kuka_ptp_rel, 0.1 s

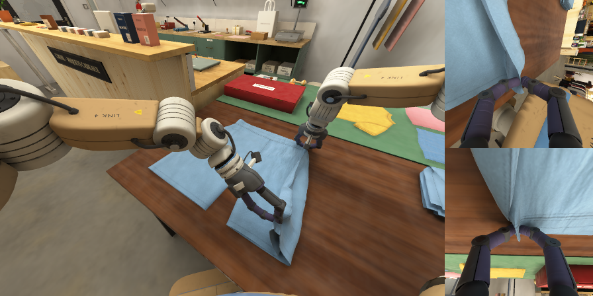R joints 116 41 -127 85 -68 -4 88, 510 -447 814, 26 -27 -93, 71 70 0, 0, tips 0 -10 143, 0 6 142. L joints 105 -6 -103 87 -29 39 -110, 227 -157 897, -54 -55 -64, -45 -45 77, 0, tips 0 11 143, 0 -5 142. Torso joints 374. Base. Camera 117 -17 1247, 71 -13 -69, -18 -98 0

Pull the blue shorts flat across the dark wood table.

; hold
